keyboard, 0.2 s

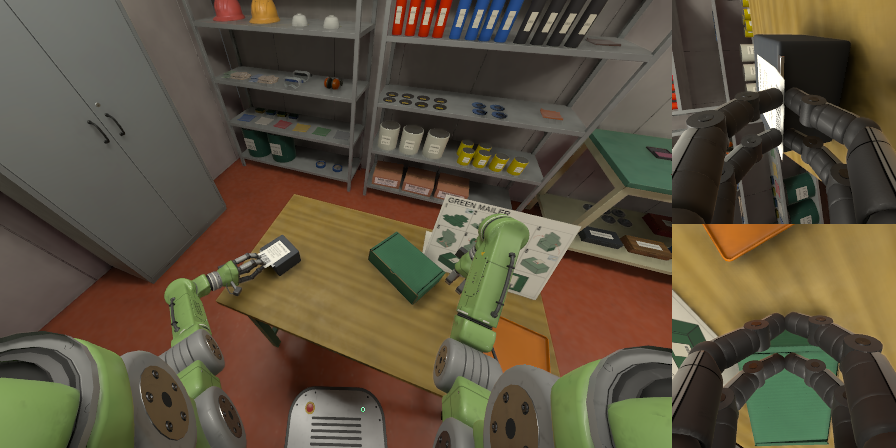R 381 653 318, 0 100 0, -81 0 -59, 0, tips 18 -5 146, 18 8 146, -18 6 146, -18 -7 146. L -290 742 447, 70 34 63, -25 94 -23, 0, tips 19 7 147, 18 -8 147, -18 -8 147, -18 6 147. Base. Camera 823, 0 76 65, 100 0 0

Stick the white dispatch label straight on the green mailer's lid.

L> thumb 0 -3 -3 index 0 5 -4 middle 0 5 -4 ring 0 -7 -4
